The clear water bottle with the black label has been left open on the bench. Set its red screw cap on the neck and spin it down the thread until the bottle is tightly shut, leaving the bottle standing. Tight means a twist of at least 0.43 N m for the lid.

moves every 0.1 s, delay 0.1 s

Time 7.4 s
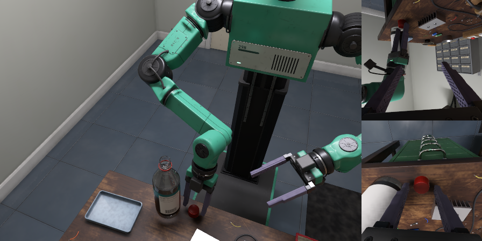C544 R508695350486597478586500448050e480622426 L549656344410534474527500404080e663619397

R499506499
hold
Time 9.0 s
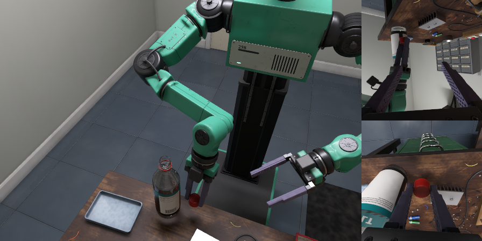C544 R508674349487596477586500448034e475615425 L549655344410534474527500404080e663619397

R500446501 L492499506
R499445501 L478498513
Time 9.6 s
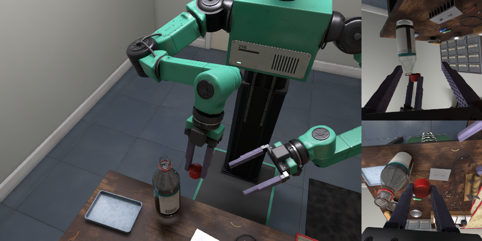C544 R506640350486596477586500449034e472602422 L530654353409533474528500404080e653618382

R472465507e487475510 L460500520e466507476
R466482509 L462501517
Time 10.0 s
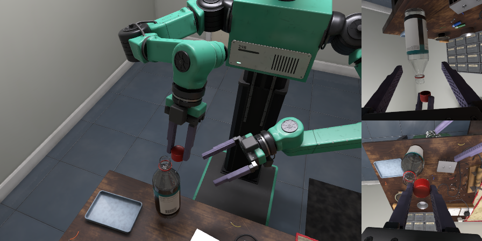C544 R493631353487597477586500449034e467596428 L513655359409534474527500404080e639622374

R483503504 L484502502
R494501502 L494501501
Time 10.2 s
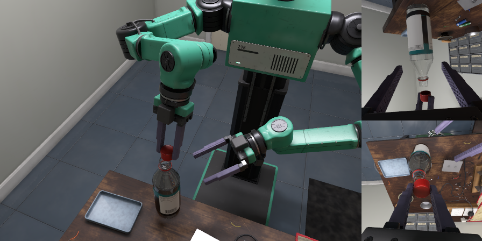C544 R488632353487597478586500449034e466596431 L509655360410534474527500404080e635623373

hold
hold
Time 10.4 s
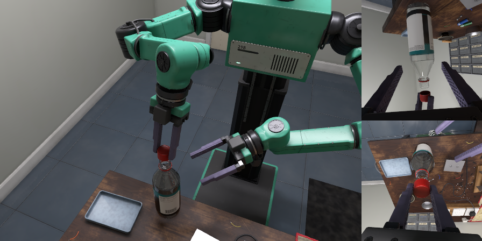C544 R488632353487597478586500448034e465596431 L509655360410534474527500404080e635624373

hold
hold
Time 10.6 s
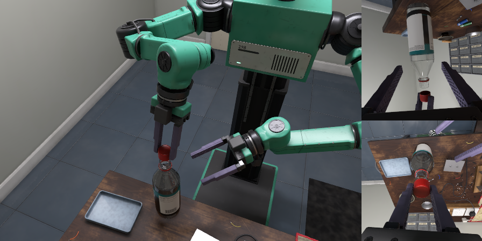C544 R488632353486597478586500448034e466596431 L509655360410534474527500404080e635624373

L486504497
L471509493
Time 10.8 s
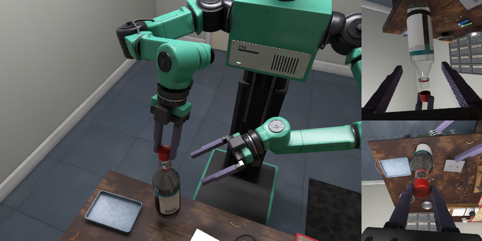C544 R488632353486597478586500448034e466596431 L506656359410534474527500404080e632625373

L462512491
L460513490
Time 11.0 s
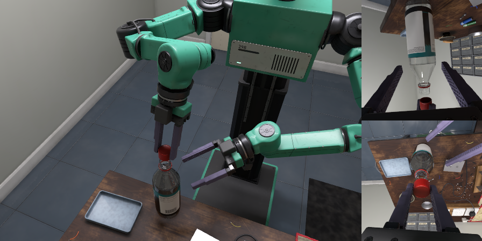C544 R488632353486597478586500448034e466596431 L498659357409534474527500404080e624627373

L464512491
L471510492e467504503
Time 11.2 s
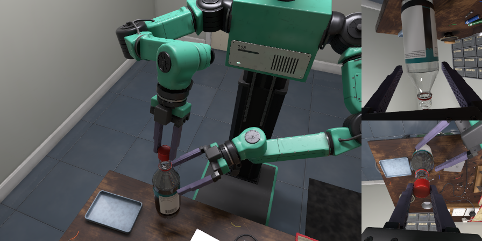C544 R488632353487597478586500448034e466596431 L489662354409534475527500404080e615630374

L478507494e474502503
R501499501 L485505496e480503504
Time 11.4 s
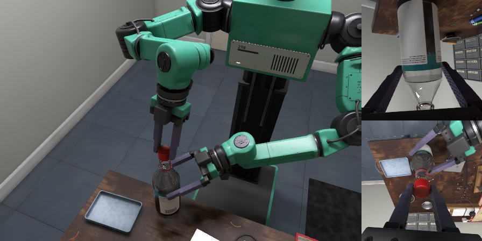C544 R488632353487597478586500448034e466596431 L484664353409534474527500404080e610630375

L493503498e489502503
Le496500501
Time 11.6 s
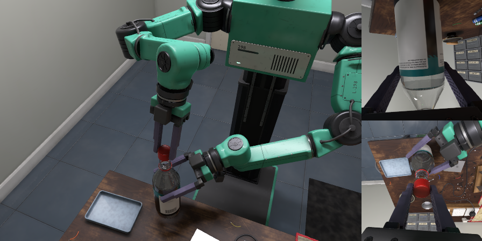C544 R488632353487597478586500448034e465596431 L482665352410534474527500404080e607631376

L501499501
hold
hold
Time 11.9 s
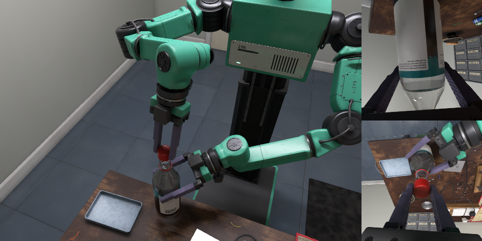C544 R488632353487597478586500448034e465596431 L482665352410534474527500404080e607631376

hold
L501499500
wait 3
L502499501499500500460
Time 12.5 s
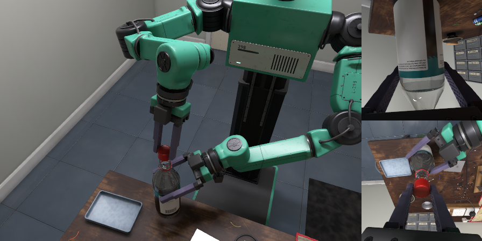C544 R488632353487597478586500448034e465596431 L482665352410534474527500404080e607631376

L502499501499500500460
L501499500500500500460
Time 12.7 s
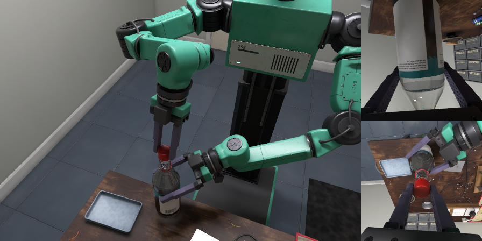C544 R488632353487597478586500448034e465596431 L482665352410534474527499404074e607631376

L501499500500500500490
L501499501500500500490
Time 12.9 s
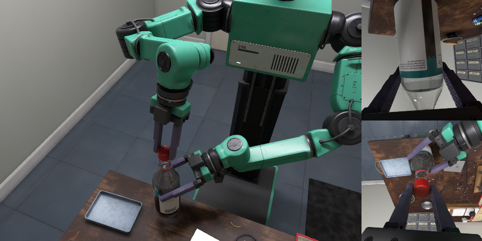C544 R488632353487597478586500448034e465596431 L482665352410534474527500404071e607631376

L501499501500500500490
L501499501500500500490
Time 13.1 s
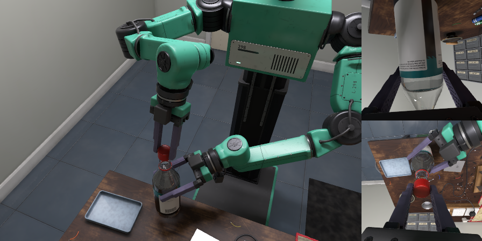C544 R488632353487597478586500448034e465596431 L482665352410534474527500404071e607631376

hold
hold
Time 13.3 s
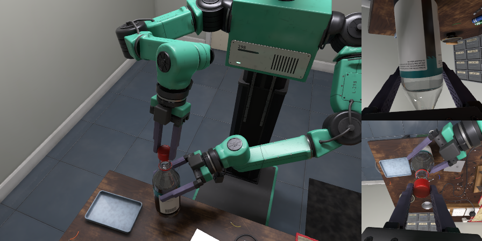C544 R488632353487597478586500448034e465596431 L482665352410534474527500404071e607631376

hold
hold
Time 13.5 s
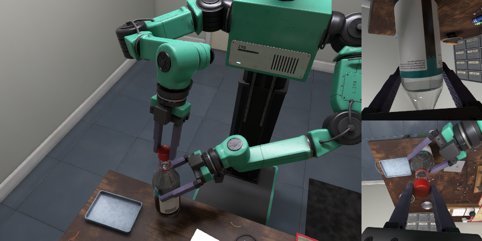C544 R488632353487597478586500448034e465596431 L482665352410534474527500404071e607631376

R501503501
R500507501
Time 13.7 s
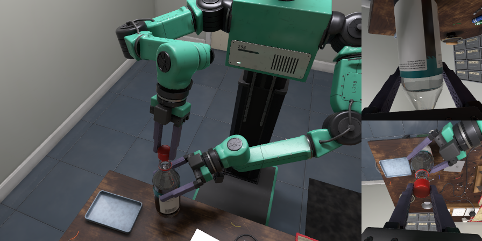C544 R488632353487597478586500448034e465596431 L482665352410534474527500404071e607631376

R500509501
R500509501
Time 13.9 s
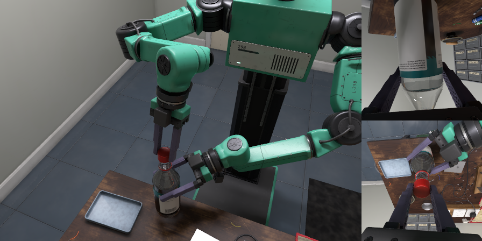C544 R488635353487597478586500448034e465597432 L482665352410534474527500404071e607631376

R501509501
R501509502
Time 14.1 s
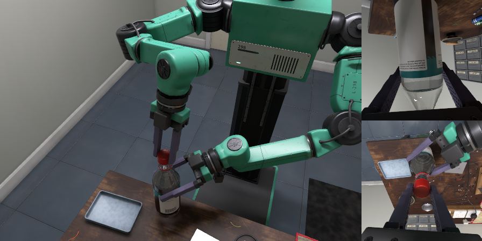C544 R488637353487597478586500448034e465598432 L482665352410534474527500404071e607631376

R501508501
R501508501
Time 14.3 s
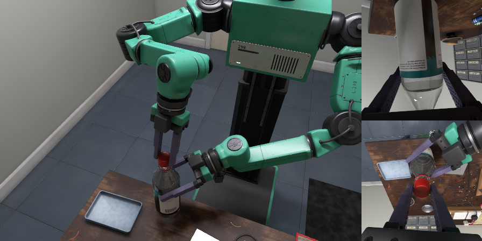C544 R488639354487597478586500448034e465598433 L482665352410534474527500404071e607631376

hold
R501501501
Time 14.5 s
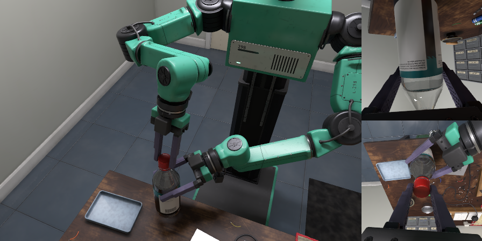C544 R488640354487597478586500448034e465599433 L482665352410534474527499404071e607631376

hold
hold
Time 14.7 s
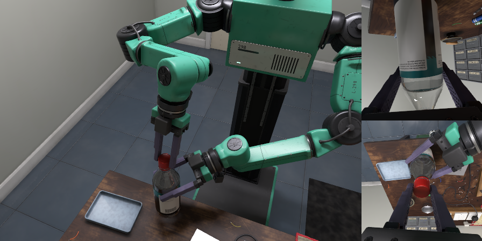C544 R488640354487597478586500448034e465599433 L482665352410534474527499404071e607631376

R501501501500500500517
hold
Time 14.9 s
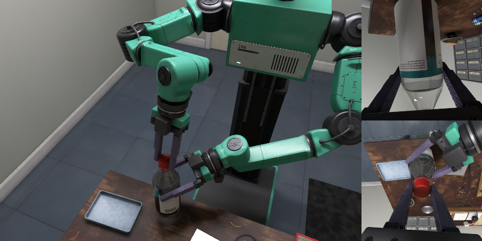C544 R488640354487597478586500448034e465599433 L482665352410534474527499404071e607631376

hold
hold
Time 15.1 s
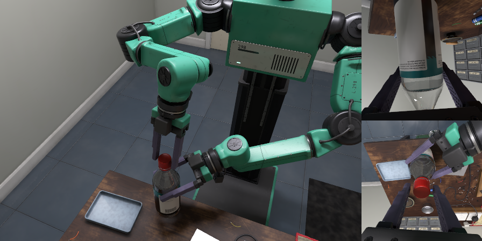C544 R488641354487597478586500448051e465599433 L482665352410534474527500404071e607631376

R501499501502500499500
R501499501506500496500
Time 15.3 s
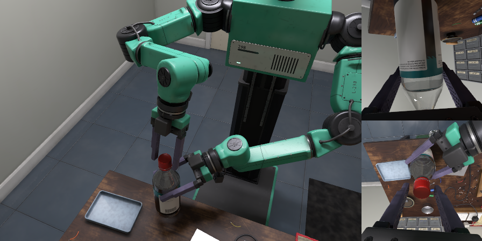C544 R488641354487597479586500448051e466599432 L482665352410534474527499404071e607631376

R501499501509500494500
R501499501510500494500
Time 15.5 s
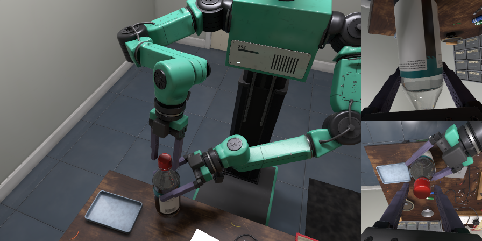C544 R488641354492599486586500448051e467599430 L482665352410534474528499404071e607631375

R501499501510500494500
R502499501509500495500
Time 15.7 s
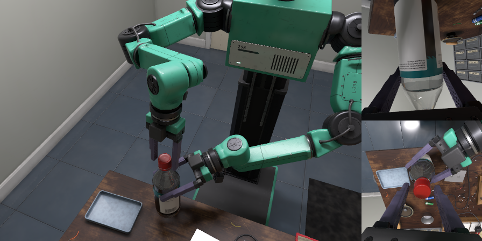C544 R488641354497600494586500448051e468598427 L482665352410534474527500404071e607631376

R502499501507493497500
R501498501503480499500
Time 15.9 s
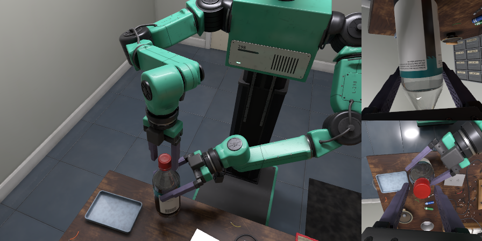C544 R488641354500600500588500452051e469598424 L482665352410534474528500404071e607631376

R501499501501466500500
R501499502500455500500e499495500
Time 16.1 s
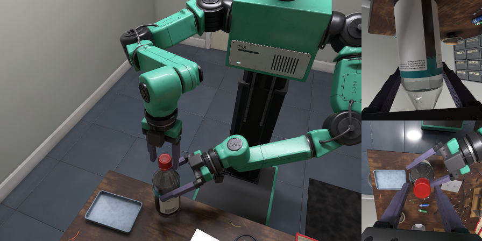C544 R488641354500600500597500476051e470597424 L482665352410534474528500404071e607631376

R501499501500450500500
R500499501500448500500
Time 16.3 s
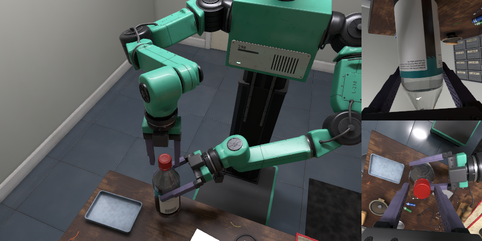C544 R488641354500600500599500514051e469596424 L482665352410534474528500404071e607631376

R501499501500447500500
R501499501499447500500
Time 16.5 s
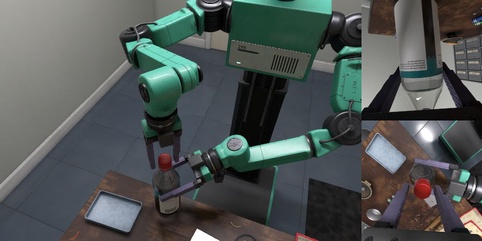C544 R488641354500600500585500552051e469596424 L482665352410534474527500404071e607631375

R501499501499447500500
R501499501500448500500
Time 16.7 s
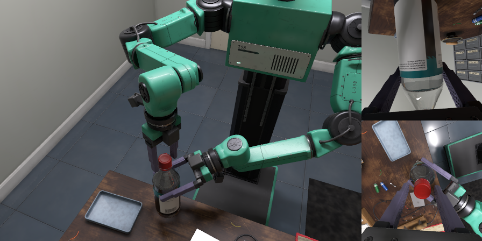C544 R488641354500600500558500582051e469596425 L482665352410534474527500404071e607631376

R501499501500448500500e500494498
R501499501500447500500
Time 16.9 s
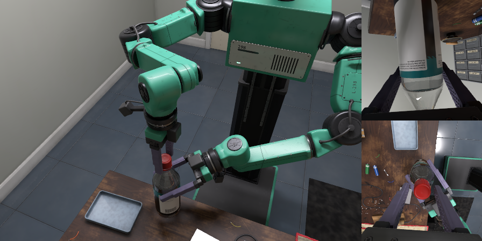C544 R488641354501600500521499598051e469595425 L482665352410534474527500404071e607631375

R501499501499447501500
R501500501499448500500
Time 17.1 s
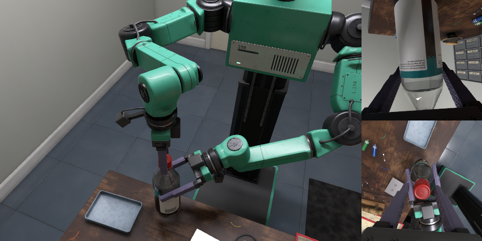C544 R488641354500600500480500598051e469594425 L482665352410534474527500404071e607631375

R501499501500448500500
R501499501500447500500
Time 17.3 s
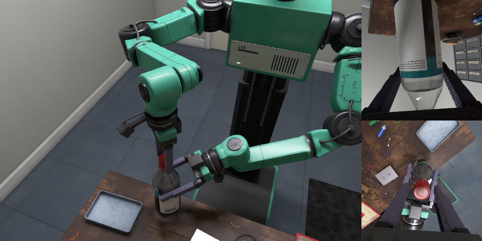C544 R488641354500600500444500583051e469594425 L482665352410534474527500404071e607631375

R501499501500449500500
R501499501500453500500
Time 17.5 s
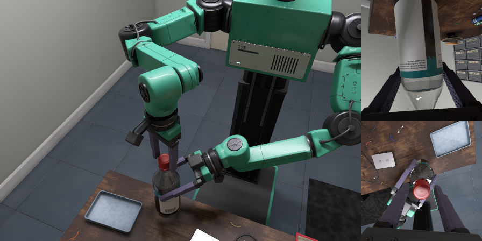C544 R488641354500600500416500554051e469594425 L482665352410534474527500404071e607631375

R501499501500459500500e500495499
R501499501499467500500
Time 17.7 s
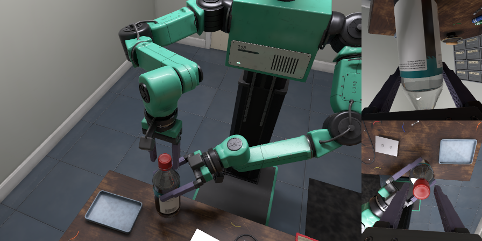C544 R488641354500600501403500525051e469593425 L482665352410534474527500404071e607631376

R501499501499478500500
hold
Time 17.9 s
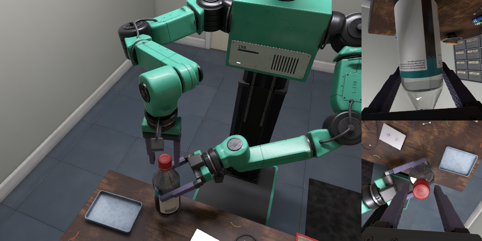C544 R488641354500600500400500507051e468593425 L482665352410534474527499404071e607631376

R501499500500498500500
hold
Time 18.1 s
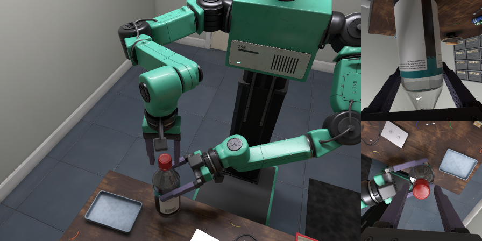C544 R488641354500600500400500505051e468593425 L482665352410534474527500404071e607631376

R501499501
R501499501500501500460
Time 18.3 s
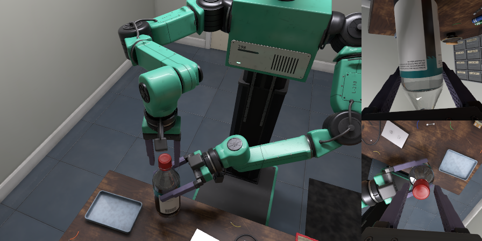C544 R488641354500600500400500505051e468593425 L482665352410534474527500404071e607631376

R501499501500500500460
R501499501500500500460
R501499501500500500460
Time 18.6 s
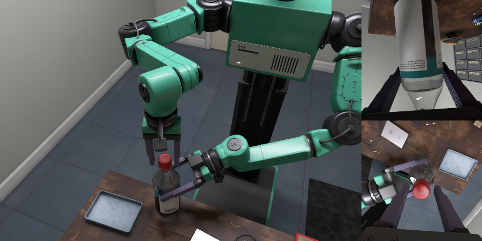C544 R488641354500600500400500505034e468593425 L482665352410534474527499404071e607631376

R500499501500500501490
R500499501500500501490
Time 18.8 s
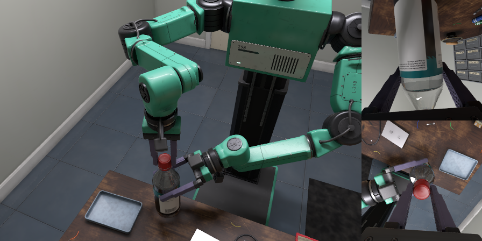C544 R488641354500600500400500505034e468593425 L482665352410534474527499404071e607631375

R501500501500500500490
R501501501
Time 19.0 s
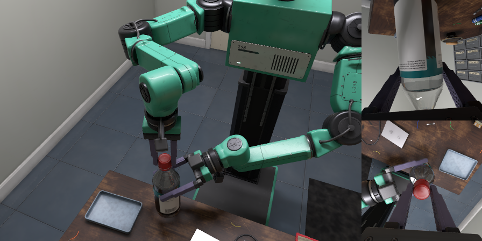C544 R488641354500600500400500505034e468593425 L482665352410534474527500404071e607631376

R501502501500508500500
R501502501500521500500
